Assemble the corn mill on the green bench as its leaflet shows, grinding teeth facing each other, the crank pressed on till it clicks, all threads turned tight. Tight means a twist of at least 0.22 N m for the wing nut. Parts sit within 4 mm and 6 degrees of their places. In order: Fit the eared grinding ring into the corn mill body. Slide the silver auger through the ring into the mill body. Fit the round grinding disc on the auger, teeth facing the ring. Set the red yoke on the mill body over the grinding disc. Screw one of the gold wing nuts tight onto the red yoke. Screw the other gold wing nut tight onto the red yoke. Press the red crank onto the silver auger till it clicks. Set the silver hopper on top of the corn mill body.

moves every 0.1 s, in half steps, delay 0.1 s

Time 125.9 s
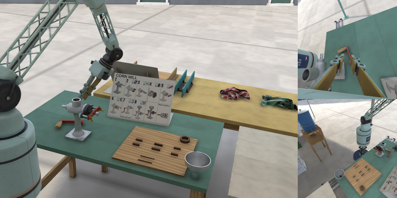C526 R410714682447584488544539581029e421541645

R464578487528458483500
R467574484525458483500
R469568487522464485500
R478550490516474488500
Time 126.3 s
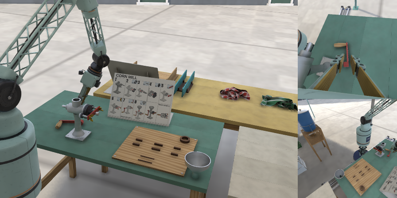C526 R402731679459591490517518597028e414544652

R488530492512484492500
R494512497504492496500
hold
R500500500500500500500
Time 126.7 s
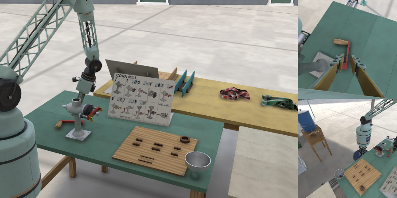C526 R398739678465594493503509600029e412546656

hold
R500500500
hold
R496508501
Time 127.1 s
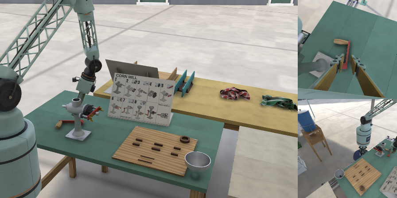C526 R398739678465594493503509600029e412546656

R492520500
R486534497497500500500
R483544496
R483542499
